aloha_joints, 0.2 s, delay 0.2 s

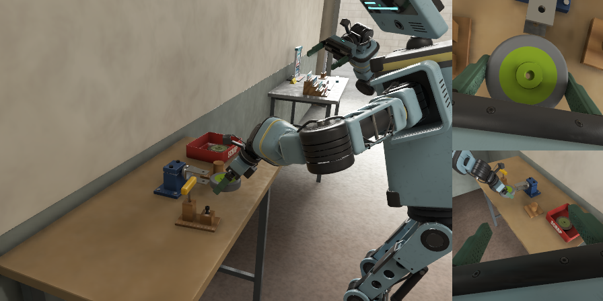R joints 85 39 -32 134 -97 72 4, 384 -55 416, 37 83 -41, 92 -27 28, 110. L joints 79 80 -83 120 -139 57 68, 470 427 71, 56 13 -82, 22 -98 0, 99. Torso joints 476. Base. Camera -107 1252 593, 53 -76 -38, -81 -58 3
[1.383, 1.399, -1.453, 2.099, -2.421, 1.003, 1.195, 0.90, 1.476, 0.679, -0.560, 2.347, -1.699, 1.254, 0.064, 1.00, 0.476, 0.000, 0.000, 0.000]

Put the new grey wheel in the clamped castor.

[1.432, 1.338, -1.480, 1.979, -2.368, 0.967, 1.134, 0.82, 1.466, 0.681, -0.561, 2.348, -1.701, 1.250, 0.060, 1.00, 0.477, 0.000, 0.000, 0.000]
